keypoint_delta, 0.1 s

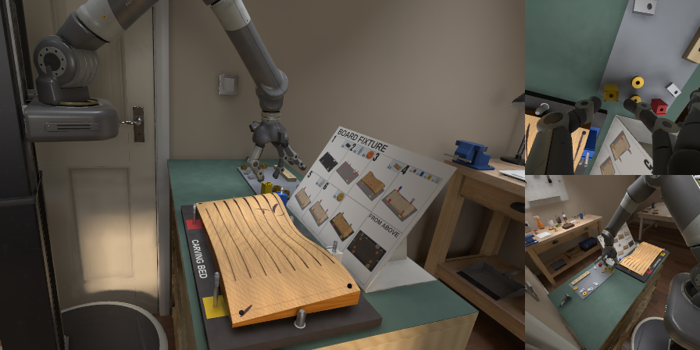R 49 319 979, 6 100 4, 82 -8 57, 38, tips 0 -31 176, 30 124 157, 0 30 178, -30 123 159. Base. Camera 407, 3 32 95, 100 -9 0

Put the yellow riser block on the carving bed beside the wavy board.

R500509500t500500500i500500500m500500500r500503498 B500500500
